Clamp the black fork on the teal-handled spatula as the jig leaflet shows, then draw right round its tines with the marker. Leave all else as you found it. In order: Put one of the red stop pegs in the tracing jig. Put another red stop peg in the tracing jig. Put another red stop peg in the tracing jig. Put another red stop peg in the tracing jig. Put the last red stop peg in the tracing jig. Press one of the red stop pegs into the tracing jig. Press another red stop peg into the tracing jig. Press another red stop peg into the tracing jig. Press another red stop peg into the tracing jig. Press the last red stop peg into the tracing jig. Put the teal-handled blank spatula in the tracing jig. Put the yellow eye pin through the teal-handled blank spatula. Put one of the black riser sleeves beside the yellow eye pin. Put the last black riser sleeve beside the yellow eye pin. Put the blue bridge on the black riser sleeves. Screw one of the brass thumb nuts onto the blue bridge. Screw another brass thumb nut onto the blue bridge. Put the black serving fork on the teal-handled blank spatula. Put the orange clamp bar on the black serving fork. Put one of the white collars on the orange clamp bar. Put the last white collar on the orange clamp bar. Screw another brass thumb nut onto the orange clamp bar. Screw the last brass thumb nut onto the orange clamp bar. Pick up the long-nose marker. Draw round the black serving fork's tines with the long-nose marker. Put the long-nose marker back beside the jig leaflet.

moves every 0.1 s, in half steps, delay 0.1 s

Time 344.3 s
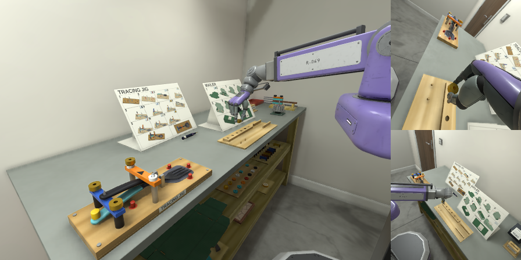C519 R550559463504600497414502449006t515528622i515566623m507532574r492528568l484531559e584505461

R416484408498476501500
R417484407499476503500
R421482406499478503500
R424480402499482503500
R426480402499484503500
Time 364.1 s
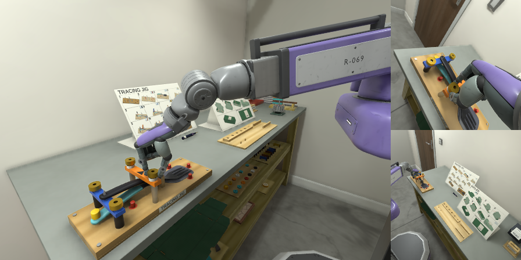C519 R473560352500600500404500527003t512531622i516565623m507533570r492528565l483531557e526506353

R503498501500542500500t515538478i508461483
R503498501502532499500
R503498501502518499500
hold
Rt518538478i508462483
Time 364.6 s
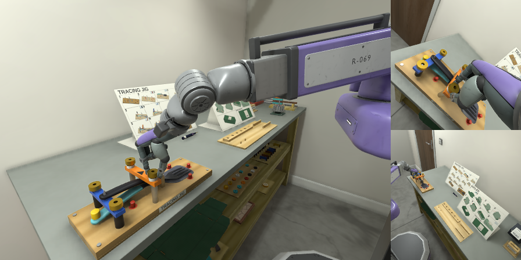C519 R473560352499600500414499551002t510531621i516565623m507533570r492528565l483531557e523506346

hold
Rt511523491i503478494r500500499
R503496501t500503500i500498500r500500499l500501500
Rt498500500i500501500r499500500l500500499
Rt499500499r499500500l500499500
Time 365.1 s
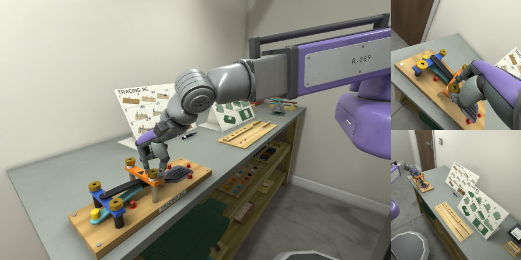C519 R473560352500600501414499551005t510530622i516566623m507533570r492528565l483531556e523506346

R503496501500492500500t500500499i499500500r501500500l500500501
R501496502500470500500t501499499i499500500r501500500
R501498502500450500500t501496499i500504500
R501498502498436501500t503491500i500508500m500500506r499500503l500500506
R501498502498428501500t504492501i500508500m500500509r499502506l500500505
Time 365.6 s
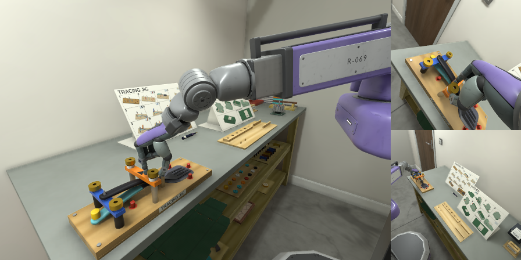C519 R473560352500600501404500528009t510527621i515569623m507533570r493528565l483531557e525505350

R501498502500426500500t504496501i500504500m500502508r499502507l500501509
R501498502500426500500i500499500m500501505r499501505l500501504
R501498502498426501500t501501500m500501503l500500505
R501498502498426501500t501501500m499501503r500501503l500500505
R501498502498424501500m499501503r500501503
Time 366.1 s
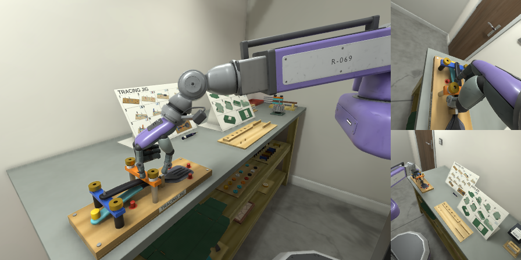C519 R473560352500600501408500461018t514521622i515574623m507534580r491530574l482531566e523505365

R499498503498424501500m500501503r500501503
R499498503498424501500m500501503l500501502
R501498502497430499500t500503500i500496500m500502505l500501502
R501498502499438498500t500505500i500494500l500501502
R501500502499454498500i500494500
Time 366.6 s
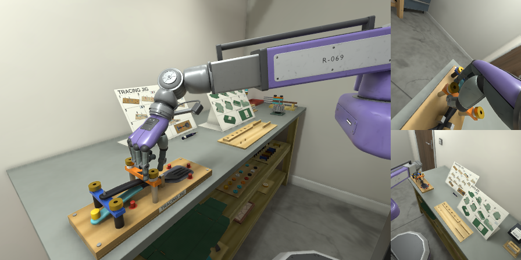C519 R473560352499600500451500413016t515523622i515571623m506536585r491531578l482532570e510506376

R503500501499478498500t500504500i500494499
R503498501t500504500i500499500
Rt500504500
R503498501500500500500t500504500i500501500
Rt500504500
Rt501512496i502486497m500499498r500500498l500500499
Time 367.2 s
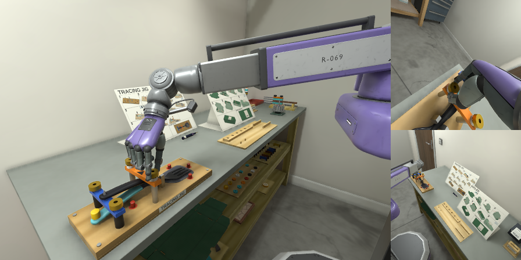C519 R473560352500600500465500406008t515530622i515569623m506536587r491531578l482532570e504506378

Rt503525489i505470492m500498496r500499496l501500497
Rt505537480i507459483m500498496l502499496
R503498501500506500500i505460483m500498496r500499496l502500496
R505498502500522500500t506538479i503460481m500498496r500499496l502500496
R503498501500534500500i505460482m500498496r500499496l501499496
R501498502500538500500t509537479m500499496r500499496l501499496
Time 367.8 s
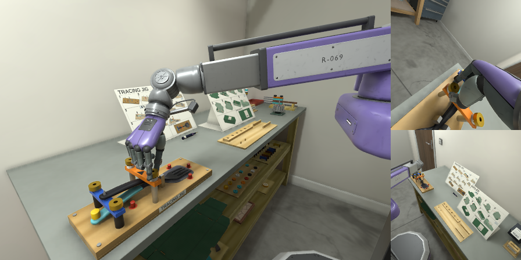C519 R473560352500600500458500409003t513532622i517565623m506534582r492530574l483531565e506506377

R499498503501540502500t511537479m501499496r500499496l500499496
R499498503501540502500t513538479m501499496r500499496
R499498503501542502500t514537479m500499496r500499496l500500497
R500498504500542500500m500499496r500499496
R500498504500540500500
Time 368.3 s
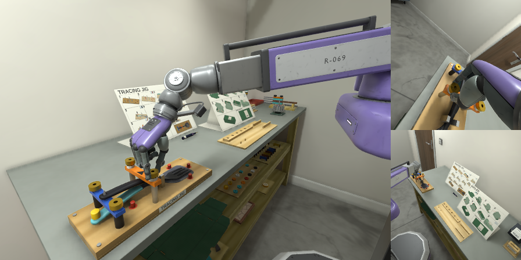C519 R473560351500600500429500429002t509532621i518565623m507532575r492529568l483530559e515506373

R500498504501540502500t515537479i506460482m500500497r500500497l501501499
R500498504501536502500
R500496504501526502500
R500496504501518502500t516538478m500501498r500501498
R500498504500516500500
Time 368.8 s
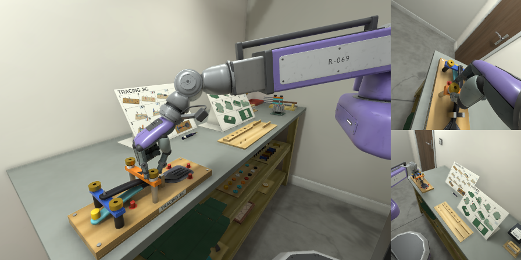C519 R473560351500600500411500454001t510532621i517565623m507531571r492528565l484531557e521506368

R500498504500516500500
R500496504500516500500
R500498504501514502500t517538478i506461483r499500498
R500498504501514502500
R500496504500516500500
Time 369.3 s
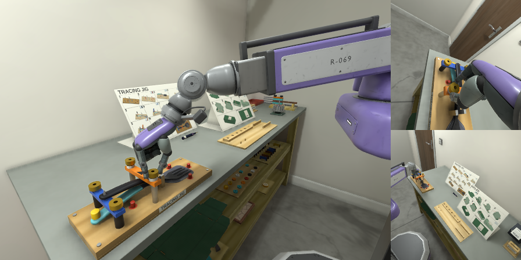C519 R473560351500600500406500466002t510532622i517565623m507532570r492529565l484531556e523506366

R501498502502516499500
R501498502502514499500
R501498502500498500500t516538477r500500498l500500501
hold
hold
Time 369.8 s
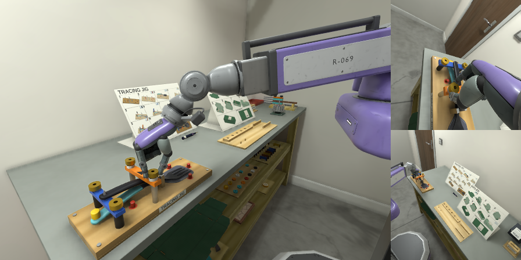C519 R473560352500600500404500473002t512532622i517565623m507532570r492529564l483531556e523506364

hold
hold
Rt514532484i505467488
R503496501t506513496i501487497r500500499
R501494502t500499500i501500500r500500501l501500500
R501494502i500501500r499500500l500500499
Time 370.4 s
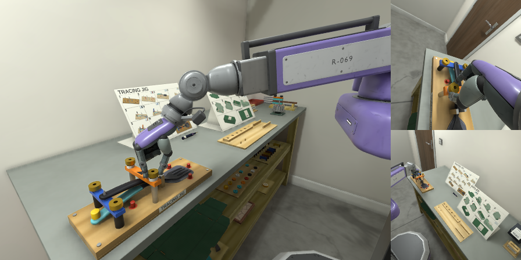C519 R473560351500600500404500472004t512531622i516566623m507532570r492529564l483531556e523506364

Rr500500499l499500500
R503496501t501500499i499501500r500500499l500500501
Rt501498499i500502500l500500501
Rt502493499i500506500m500500503r500500503l500500502
Rt502491500i499508500m500499507r500501507l501499506
Rt502495501i499505500m500502508r500501505l500501510
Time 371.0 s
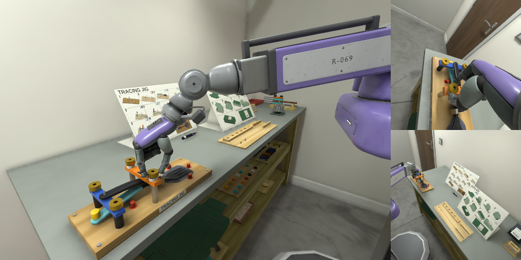C519 R473560352500600500404500472010t513526621i516570623m507532570r492528565l482531557e523505364

R503496501i499501500m500502509r500501504l500501509
R503490501i499498500r499501503l500501506
R503484501t500501500r499501503l500501504
R501482502i500499500m499501503r499501503
R501484502m499501503r500501503l500501502
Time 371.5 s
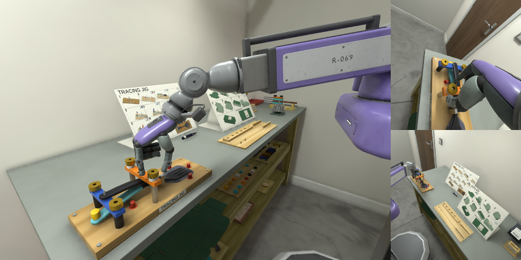C519 R473558352500600500404500472018t515521622i515574623m507534581r492530574l482531567e524504364

R501488502m500501503r500501503l501501502
Rm500501503
Rm500501503l501500502
Rm500501502
Rm500501501
Rt500497501i500505500m499503504
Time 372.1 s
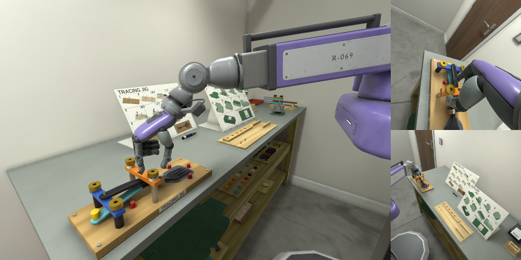C519 R473556352500600500404500472018t515522622i515573623m506536586r491532578l482532570e524502364

Rt500487502i502514500m498514520
Rt500476501i505523498m498534533
Rt500473499i505524496m498553530
Rt500480498i506517496m501550517
Rm502537504
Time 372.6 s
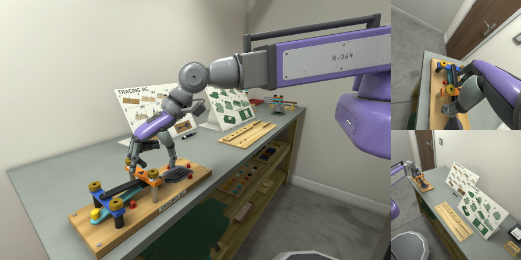C519 R473556352500600500404500472077t515497623i520598621m504578622r491532578l482532570e524502364

Ri503503499m502519500
hold
R502498504t500501500i501499501m501498500
R504494518498502501500t500505500i500495502m500493500
R506490539498506501500t500509500i500492502m500489500
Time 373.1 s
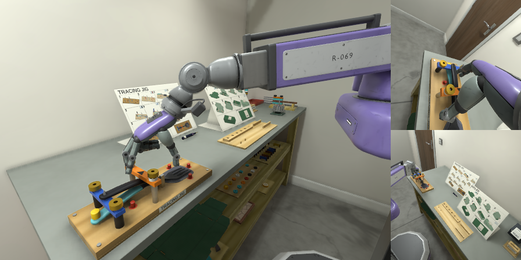C519 R473556352500600500404500472093t515491622i524603619m506603623r491532578l482532570e524502365

R511492574500510500500t500511500i500491503m500489500
R513498604500512500500t500511500i500491502m500489500
R514502621500516500500t500511500i500493502m500489500
R516504626502518499500t500511500i500492501m500489500
R516504626502518499500t500509500i500491501m500489500
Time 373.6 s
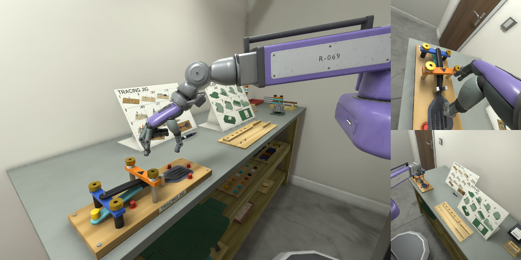C519 R476555376500600499401500484066t515507622i524590623m506585623r491532578l482532570e527502380

R517504628502518499500t500507500i500489500m500489500
R517502628502520499500t500505500i500490500m500494500
R517502628503520501500t500505500i500492500m500494500
R517502628503520501500t500506500i500496500
R517502628502522499500t500507500i500495500
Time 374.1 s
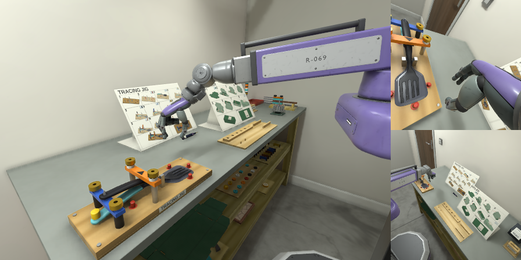C519 R480556410500600499400500501042t515517622i524575623m506573623r491532578l482532570e531502403

R518502630502522499500t500505498i499493499m500495498r500499499l501500499
R517502628502520499500t500497500i500497500m500500499r500499500l500501500
R517502628502520499500t500498500m500501500
R518502630502522499500t500502501
R516504626502520499500t501513497i499494499m500495499r500500498l501500499
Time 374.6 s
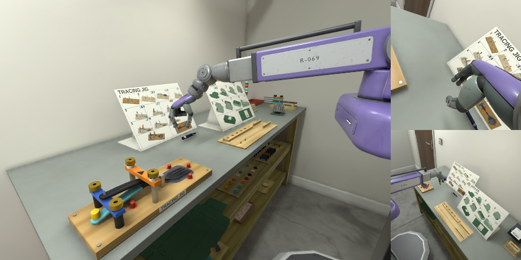C519 R485557444500600499402500520036t515520622i524571623m506571623r491531578l482533570e534503427

R516508624503518501500t500502500i500500499m500501500r500501500l501500501
R515524622503518501500t499500500i500501500m500501500
R515542609500518500500l500500501
R510564577500516500500
R506576543502512499500t500499500
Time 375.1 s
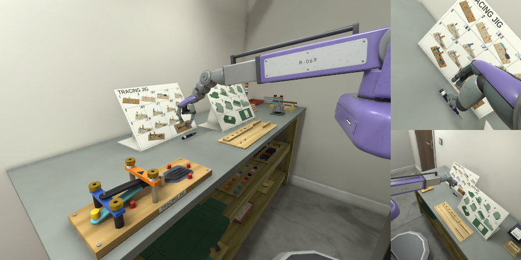C519 R489565475500600498407500536032t515524622i523571623m506571623r492532579l482532570e535508451

R503564516
R502542505502504499500
R500518500
R501506497
R502500499
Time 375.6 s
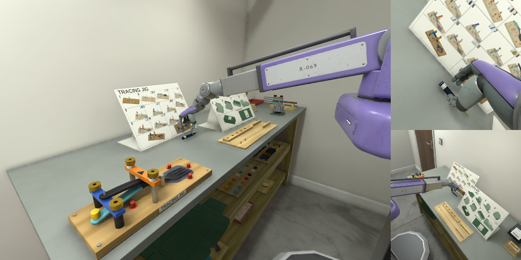C519 R489577479500600499409501540032t515524622i523571623m506571623r492532579l482532570e534520455

hold
hold
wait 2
R500508500501498502500
R498518501
R498524501
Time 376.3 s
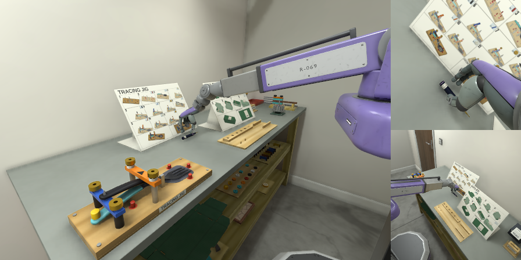C519 R489579479500600500408500540032t515524622i523571623m506571623r492532579l482532570e534521455

R497526499t500501500i500498500m500499500
R500524500t500504500i500495500m500496500
R502520499i500495500
Rt500504500i500494500m500496500
R502502499t500503500i500494499m500496500
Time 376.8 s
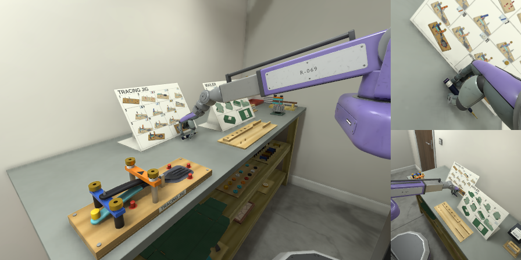C519 R489585479500600500408500540025t515527621i523566623m506567623r492532579l482532570e534527456

Rt500503500i500494499m500496500
Rt500504500m500496500
Rm500496500
Rt500505500m500496500
Rm500496500
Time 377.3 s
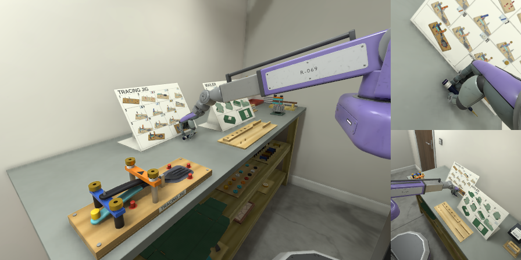C519 R489584479500600500408500540018t514528622i524560622m506561623r492532579l482532570e534527456

Rt501506500m500496500
Rt501507500m500496500
Ri500504501m500496501
Rt500504499i500503501m501500500
Rt501510497i499500500m500498498r500499498l501500499
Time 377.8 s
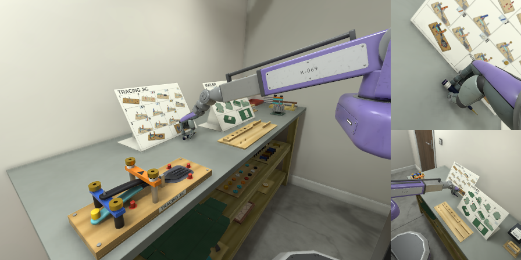C519 R489584479500600500408500540015t515529623i524562623m506557624r492532579l482532570e534527456

Rt502516495i499495499m499495497r500499496l501499496
Rt502518494i499493498m499492496l502499496
Rm499491496r500499496l502499496
R500502500i500494499m500490496r500499496l502500496
R500492500r500499496l501499496
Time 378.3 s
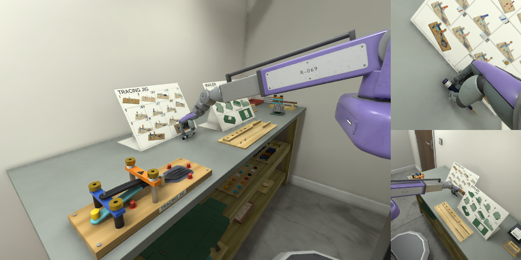C519 R489584479500600500408500540012t515533622i523561622m506557623r492531575l483531566e534527456

R500482500t501515495r500499496l501499496
R500474500m499490495r500499496l500499496
R502474499
R502484499t501516494r500499496l500500498
Rr500499496l500501498
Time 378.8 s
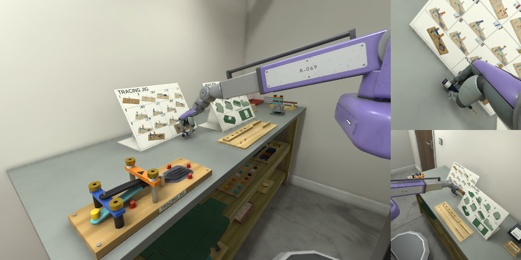C519 R489580479500600500408500540012t515532622i524560622m507557623r492529569l483530560e534523455

R501496502
Rr500500496l500501499
hold
R502498499
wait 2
R511494506
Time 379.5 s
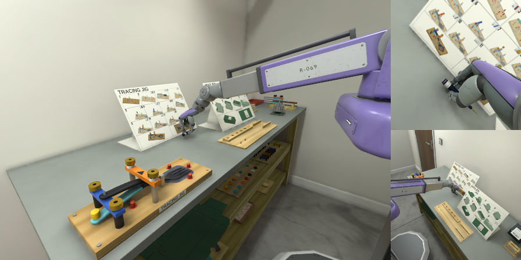C519 R489579479500600500408500540011t515532622i524560622m507557623r492529565l483531557e534523456

R525488513
R545478522
R559472531
R566470534
R565470533
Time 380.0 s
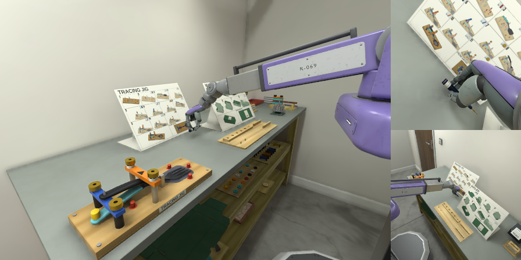C519 R499575485499600500408499540011t515532622i524560622m507557623r492529565l483531557e541519459

R551476526
R534484518
R517492508
hold
hold
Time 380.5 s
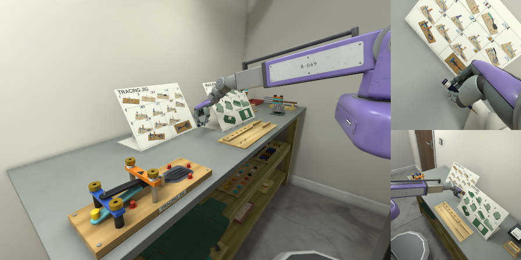C519 R509570490499600500408499540011t515532622i524560622m507557623r492529565l483531557e551515463

hold
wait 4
R500500500 B500501500
B501505500
B503510500
B505515500
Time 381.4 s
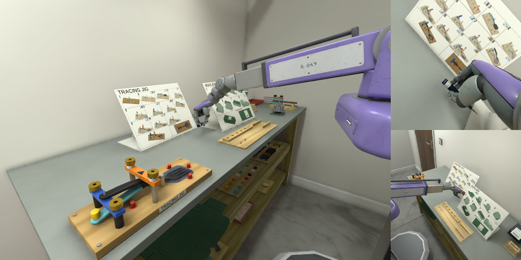C519 R508571489499600500408500540011t515532622i524560622m507557623r492529565l483531557e551515463

B506520500
R501498497 B507526500
B508531500
B510535501
Rt501515495i499496499m499489495r500500498l501500500 B512540501
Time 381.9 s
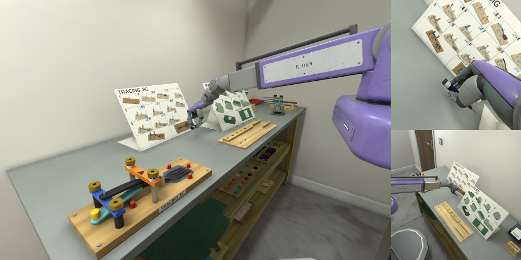C519 R498571479499600500408500540011t515532622i524560622m507557623r492529565l483531557e542515454

B513544500
B514548500
B514551501
B515555501
B517559500
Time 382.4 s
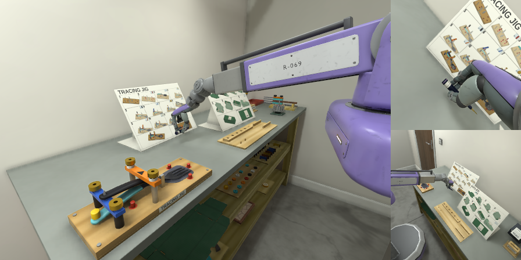C519 R480571459499600500408500539012t515532622i523560622m508557623r492528564l483531556e525515435

B518562500
B518564501
B519567501
B519568501
B520570500
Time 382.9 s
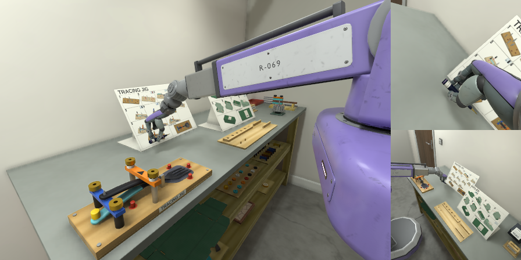C519 R455571433499600500408500539012t515532622i523560622m508557623r492528564l483531556e500515410

B520571500
B521572501
B520571501
B521573501
B520572501
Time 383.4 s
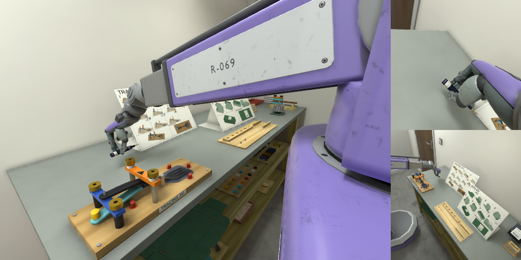C519 R427571404500600500408500539012t515532622i523560622m508557623r492528564l483531556e472515380

Rm498488494 B520572501
B520571500
B520569500
B519567501
B518565501
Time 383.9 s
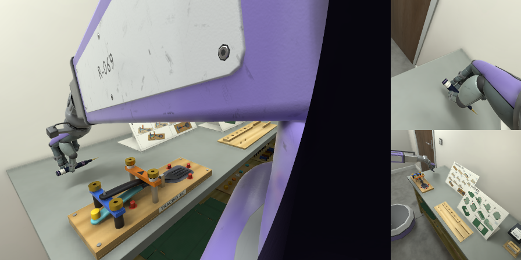C519 R399571375500600500408500539012t515532622i523560622m507557623r492528564l483531556e445515351

B518562500
B517558500
B516555501
B514552501
B513548500
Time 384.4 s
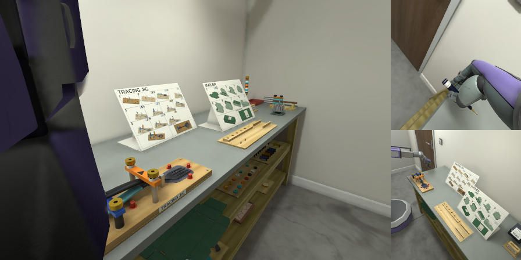C519 R376571350500600500408500539012t515532622i523560622m507557623r492528564l483531556e421515326

B513544500
B512539501
B510535501
B508530500
B507525500
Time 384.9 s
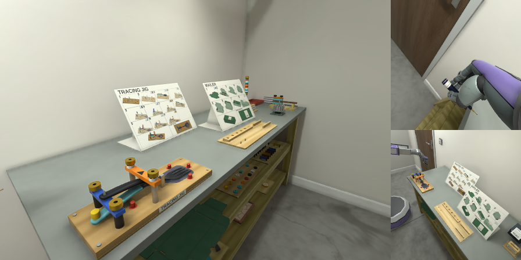C519 R360571333500600500408500538012t515532622i523560622m507557623r492528564l483531556e405515308

B506521500
B504515500
B503510500
B502505500
hold
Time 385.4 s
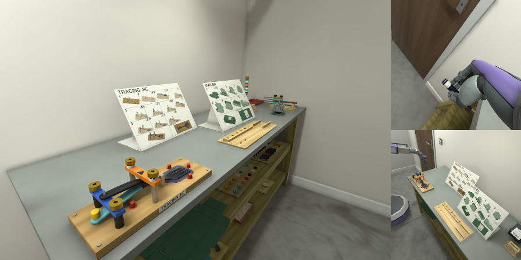C519 R354571326500600500408500538012t515532622i523560622m507557623r492528564l483531556e398515301

hold
hold
hold
R519498494
R541498488
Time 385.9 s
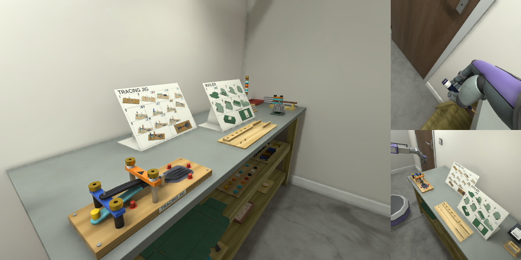C519 R354571326500600500408500538012t515532622i523560622m507557623r492528564l483531556e397515301

R571496488
R600496493500504500500
R614496506498508501500
R618496524496514502500
R614496546496520502500
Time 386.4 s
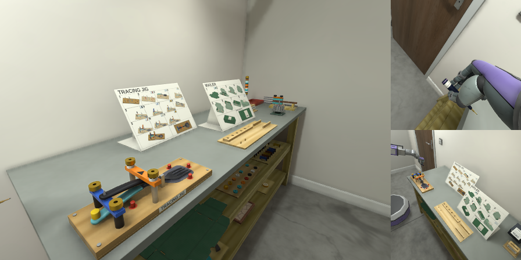C519 R378570326498600499409499542012t515532622i523560622m507557623r492528564l483531556e416514297

R607496564496524502500
R596496578495530502500
R589496587495536502500
R583496594495542504500
R582496597494546507500
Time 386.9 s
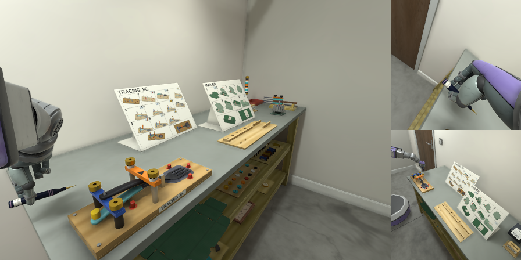C519 R404569344494600495424498565012t515532622i523560622m507556623r492528564l483531556e437514307

R579494599495552509500
R579492600496558511500i500497499m498488493
R578492597498562510500
R580492596499566512500
R580490591499570513500
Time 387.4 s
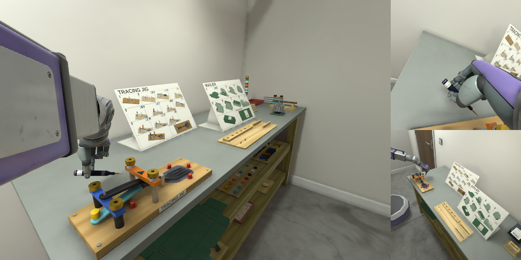C519 R425568370482598496465497594012t516532622i524560622m506556622r492528564l483531556e451514321

R583490588502574514500
R583490579506576513500
R581488569506576513500
R581486560508576514500
R580486552512576512500t500516494m499490495
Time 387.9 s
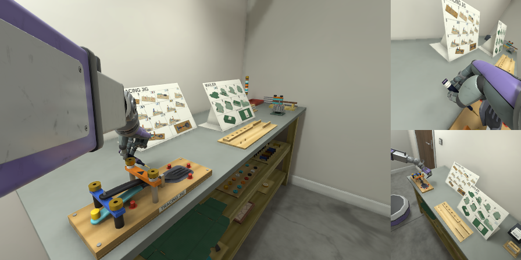C519 R447565391471595514532495595012t516532623i524560622m506556622r492528564l483531556e458515331

R580486543513576510500
R579484535512576508500
R578484529514576507500
R578484522517576503500
R575484517516576502500
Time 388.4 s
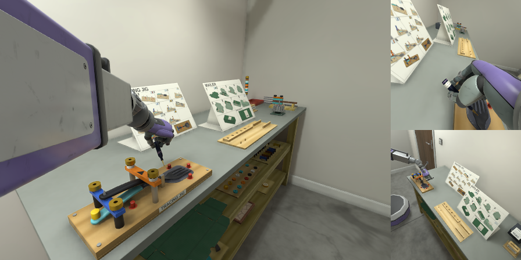C519 R469562401482589541585493552012t515532622i524560622m506556622r492528564l483531556e459515338

R572482514518576501500
R570482510517576499500
R569484507516576497500
R568486505516576493500
R564490502514574492500
